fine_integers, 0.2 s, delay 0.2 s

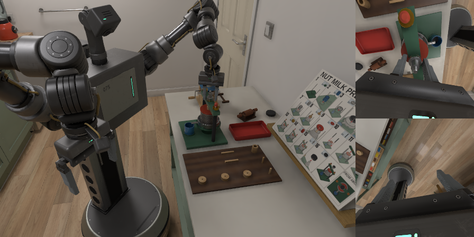R 423 -386 344, 0 0 -100, 0 -100 0, 110. L 413 294 211, 0 0 -100, -95 -32 0, 41. Base. Camera 810 -620 768, -44 70 -56, 85 53 -2
42287,-38613,34374,31412,-9,0,11000,41342,29361,21140,-25569,18250,22,4053,0,0,0

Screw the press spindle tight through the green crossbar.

42295,-38630,34388,31413,-12,4,11000,41320,29382,21164,-30988,5298,17,4053,-1,0,-5
